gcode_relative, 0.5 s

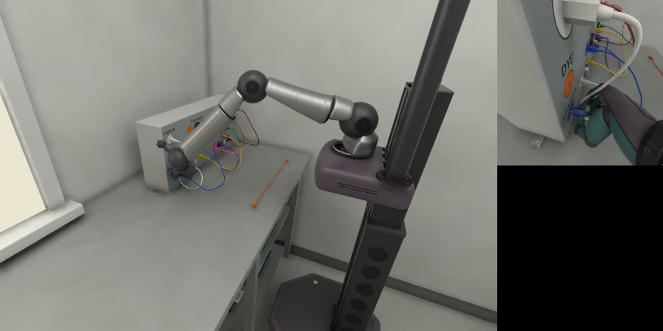R 719 103 904, 54 -4 -84, -6 -100 1, 1, tips 15 36 106, 18 58 108, 6 45 63, -10 43 56, -22 42 51. Base. Camera 73 862 1455, 34 -82 -45, -91 -40 4

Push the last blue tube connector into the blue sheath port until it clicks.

G91 G1 X17.3 Y2.1 Z-1.1 A0.0 B0.0 C0.0 S0.0
M100 (thumb) -0.5 2.4 -2.7
M100 (index) 0.9 -1.7 -3.6
M100 (base) -0.3 -0.1 0.0
